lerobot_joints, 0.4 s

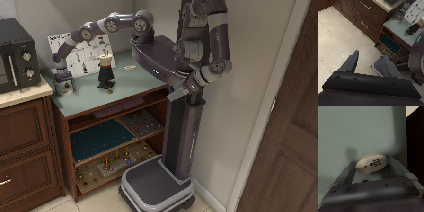R joints 47 100 3 37 10 49 36, 400 -511 815, -1 21 -98, 100 -1 -1, 94. L joints 70 2 27 118 -141 -68 -152, 253 331 1234, 42 -58 -70, -82 -58 -1, 69. Torso joints 896. Base. Camera 941 1085 1884, -52 -63 -58, -80 59 7
{"right_j1.pos": 47.2, "right_j2.pos": 100.5, "right_j3.pos": 2.6, "right_j4.pos": 37.3, "right_j5.pos": 10.4, "right_j6.pos": 49.3, "right_j7.pos": 36.0, "right_grip.pos": 100, "left_j1.pos": 70.0, "left_j2.pos": 2.3, "left_j3.pos": 26.9, "left_j4.pos": 118.2, "left_j5.pos": -140.5, "left_j6.pos": -68.0, "left_j7.pos": -152.1, "left_grip.pos": 74, "t1.pos": 896.4, "forward.pos": 0.0, "left.pos": 0.0, "turn_left.pos": 0.0}

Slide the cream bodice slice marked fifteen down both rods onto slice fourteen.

{"right_j1.pos": 47.1, "right_j2.pos": 100.9, "right_j3.pos": 2.3, "right_j4.pos": 36.9, "right_j5.pos": 10.3, "right_j6.pos": 49.7, "right_j7.pos": 36.1, "right_grip.pos": 84, "left_j1.pos": 70.0, "left_j2.pos": 2.3, "left_j3.pos": 26.9, "left_j4.pos": 118.2, "left_j5.pos": -140.5, "left_j6.pos": -68.0, "left_j7.pos": -152.1, "left_grip.pos": 74, "t1.pos": 896.4, "forward.pos": -0.2, "left.pos": 0.0, "turn_left.pos": 0.0}
